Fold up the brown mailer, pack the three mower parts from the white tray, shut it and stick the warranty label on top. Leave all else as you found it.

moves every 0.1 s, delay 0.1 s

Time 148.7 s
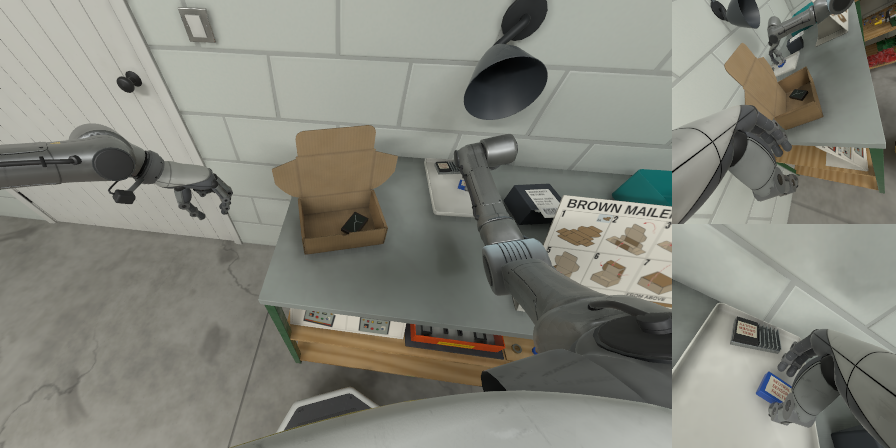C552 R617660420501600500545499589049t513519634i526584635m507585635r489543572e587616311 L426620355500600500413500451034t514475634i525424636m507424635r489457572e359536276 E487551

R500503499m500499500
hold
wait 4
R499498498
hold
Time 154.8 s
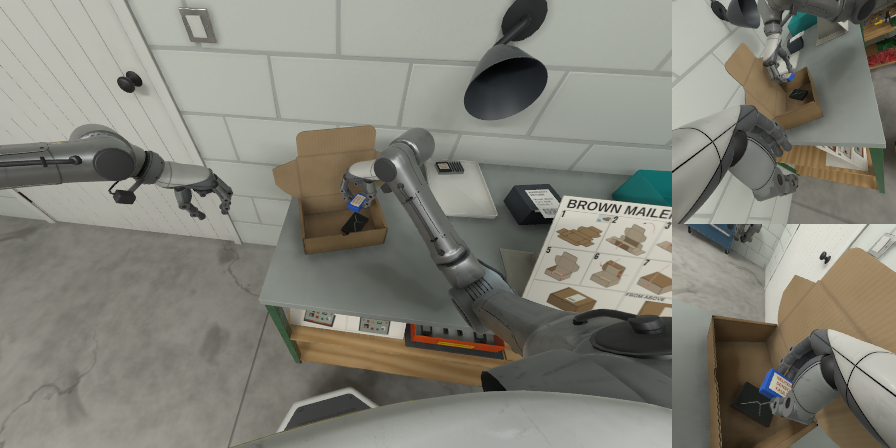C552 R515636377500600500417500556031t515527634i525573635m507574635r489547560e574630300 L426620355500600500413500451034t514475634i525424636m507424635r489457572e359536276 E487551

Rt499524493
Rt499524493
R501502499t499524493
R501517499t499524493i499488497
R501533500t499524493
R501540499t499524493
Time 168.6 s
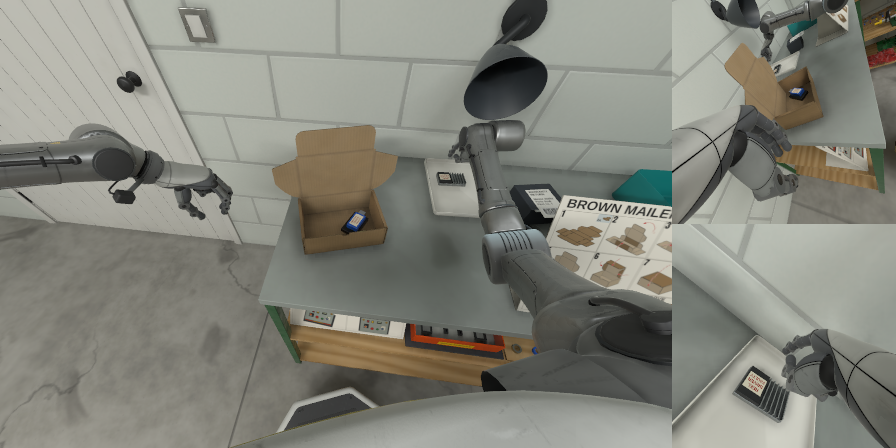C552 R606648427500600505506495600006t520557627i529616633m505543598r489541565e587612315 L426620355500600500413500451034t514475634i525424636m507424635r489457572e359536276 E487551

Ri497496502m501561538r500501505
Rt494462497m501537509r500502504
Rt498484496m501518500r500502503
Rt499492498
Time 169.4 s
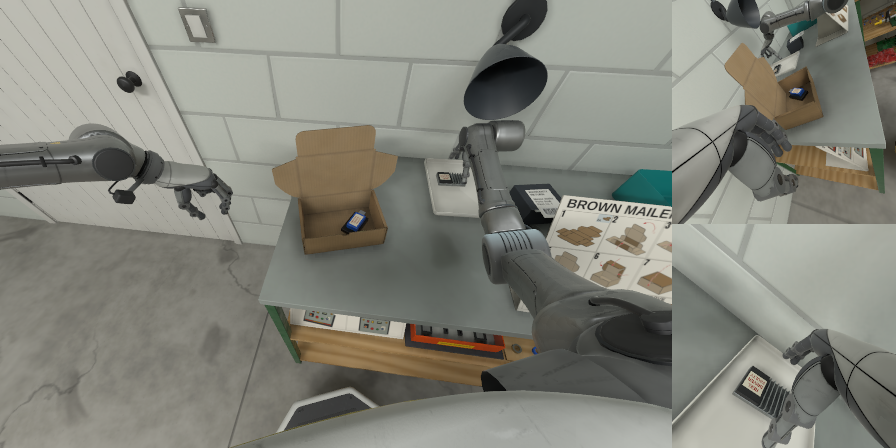C552 R606650428500600504508496600098t510495634i525610635m507608635r489544571e586611316 L426620355500600500413500451034t514475634i525424636m507424635r489457572e358536276 E487551

R497521506496503500500t502510500i500491500m500489500
R499519502t501506500i500491500m500490500
R499517499t501505500m500495500
R500516497t501504500i500494500m500496500
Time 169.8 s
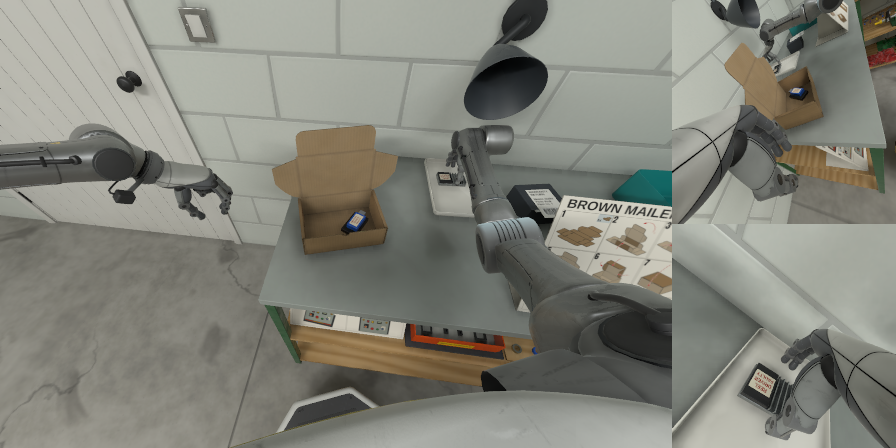C552 R605658429500600500510500599077t511504634i525599635m507596635r489544571e584609319 L426620355500600500413500451034t514475634i525424636m507424635r489457572e359536276 E487551

R500509498i500498500m500498500
Rt500511500i500495500m500494499r500500498
Rt500502500i500499500m500499500r500499500
Rt500498500i500499500m500501500r500500501
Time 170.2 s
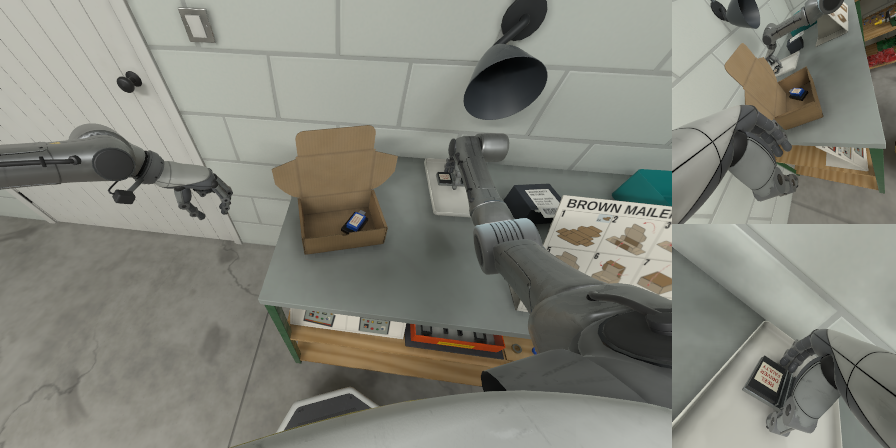C552 R605661429500600500510500599064t512513634i525594635m507591635r489543570e583609319 L426620355500600500413500451034t514475634i525424636m507424635r489457572e359536276 E487551

Rt500500501i500498500m500499501r500500501
Rt501505500i500495500m500495500
Rt501505500i500495500m500495500
Rt501504500i500495500m500495500
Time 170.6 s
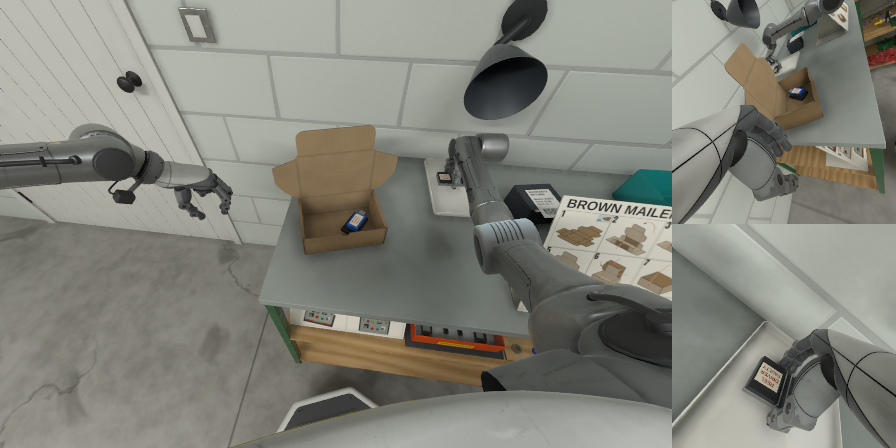C552 R605661429500600500510500599059t513514634i525590635m507588635r489543572e583609319 L426620355500600500413500451034t514475634i525424636m507424635r489457572e359536276 E487551

Rt501504500i500495500m500495500
Ri500495500m500495500
Rt500499500i500495500m501500500
Rt500501500i500499500m500499500
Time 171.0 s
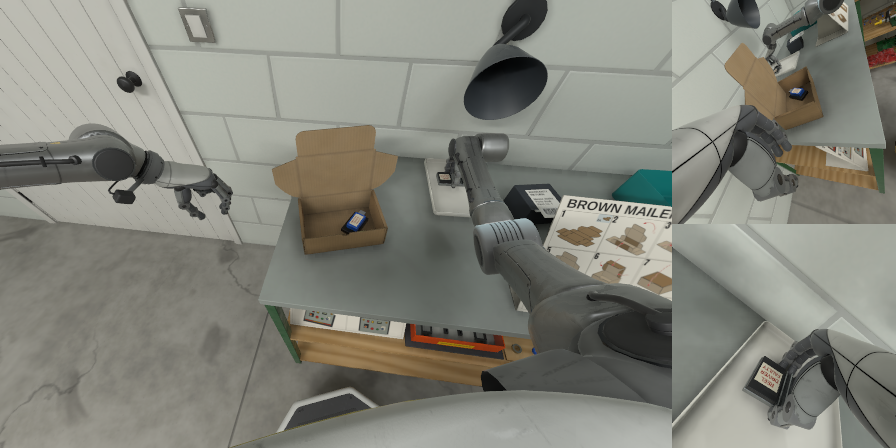C552 R605661429500600500510500599054t513515634i525585635m507585635r489543572e583609319 L426620355500600500413500451034t514475634i525424636m507424635r489457572e359536276 E487551

Rt501511499i500497500m500495499r500500498
Rt502521497i499493499m499491498r500500497
Rt502526495i499489498m500488497r500500497
Rt502524495r500500497
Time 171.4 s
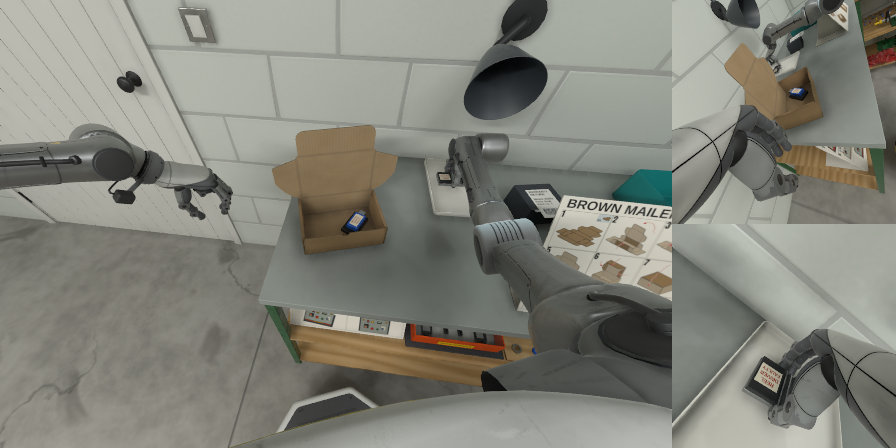C552 R605661429500600500510500599051t513517634i525584635m507585635r489543569e583609319 L426620355500600500413500451034t514475634i525424636m507424635r489457572e359536276 E487551

Rt502525495i499487498m500486497r500500497
Rt502525495r500500497
Rt502525495r500501497
R499496499t502525495r500501497
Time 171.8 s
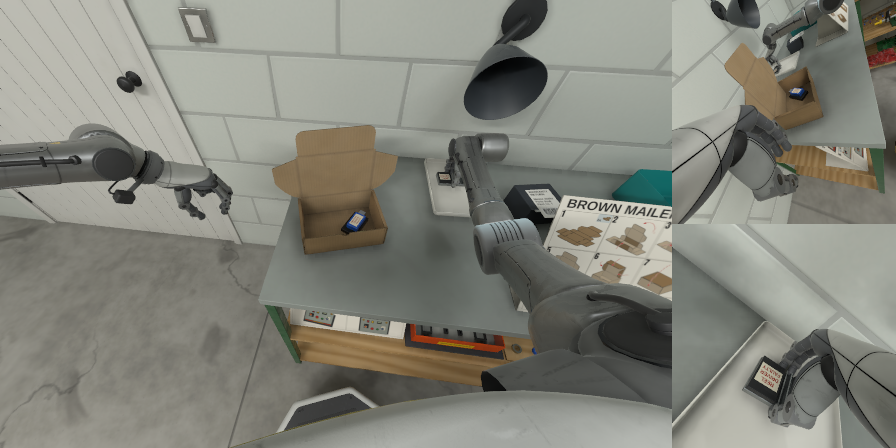C552 R605661429500600500510500599050t513518634i526584635m507584635r489544565e583609319 L426620355500600500413500451034t514475634i525424636m507424635r489457572e359536276 E487551

R499485498t502525495r500501497
R499472496t502525495r500501497
R495467483500499500500t502525495
R489469468500498500500t502525495r500501498
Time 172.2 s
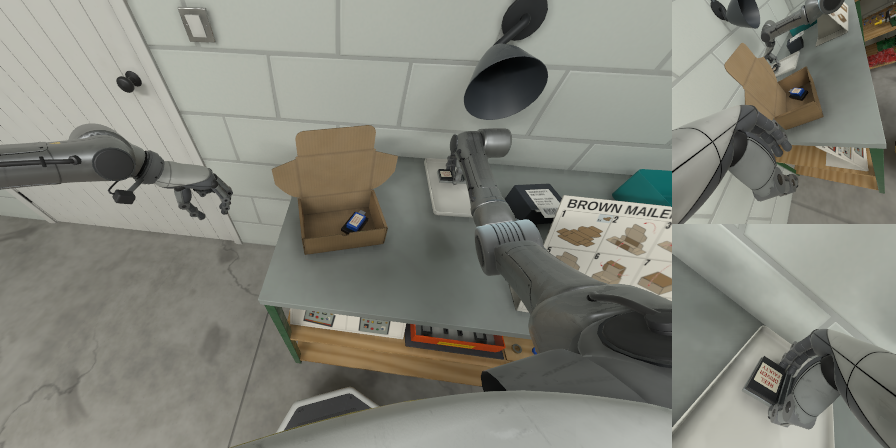C552 R605654428500600500510500599050t513517634i526584635m507584635r489545561e585612316 L426620355500600500413500451034t514475634i525424636m507424635r489457572e358536276 E487551

R485474456500497501500t502525495r500501499
R482478451500496501500t502525495
R477482450499495500500t502525495r500501500
R470485453499493500500t502525495
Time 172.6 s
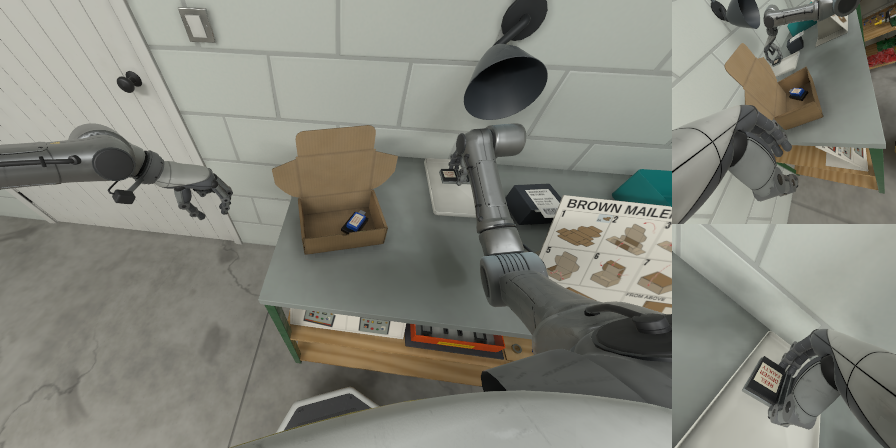C552 R598644410500600502505498600050t513518634i526583635m507584635r489546560e587624301 L426620355500600500413500451034t514475634i525424636m507424635r489457572e358536276 E487551

R463488457499490500500t502525495m499488497
R458490461498487501500t502525495
R456492463498486501500t501525495
R455492464499486501500t501525495
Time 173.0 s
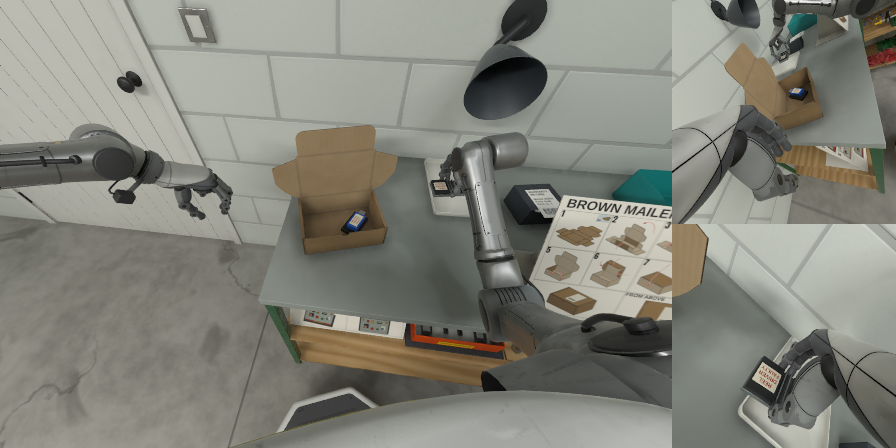C552 R582639393500600501490499600049t513518634i525583635m507583635r489547560e585632291 L426620355500600500413500451034t514475634i525424636m507424635r489457572e359536276 E487551

R456492462499485501500t501525495
R458491462499484500500t501525495
R457491465499483500500t501525495e490507491
R454492471499482501500t501525495
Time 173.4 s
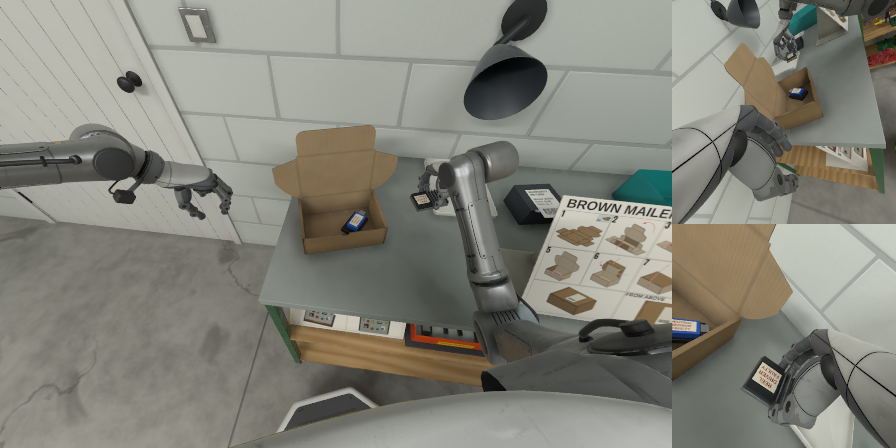C552 R561636376501600501466499594049t513518634i525583635m507583635r489547560e581636284 L426620355500600500413500451034t514475634i525424636m507424635r489457572e359536276 E487551

R449494482499482501500t501525495
R445497491499484501500t501525495
R443499497499485501500t501525495
R443501499499485500500t501525495
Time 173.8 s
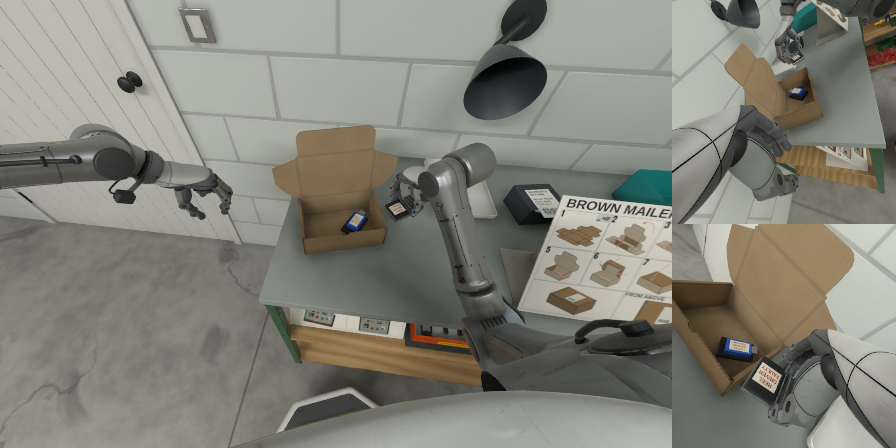C552 R541634371500600501447500585049t513518634i525583635m507583635r489547560e575637287 L426620355500600500413500451034t514475634i525424636m507424635r489457572e359536276 E487551

R443500501500486500500t501525495e473497517
R443500501500487501500t501525495
R442500501500487501500t501525495
R443500501500486501500t501525495e483490520
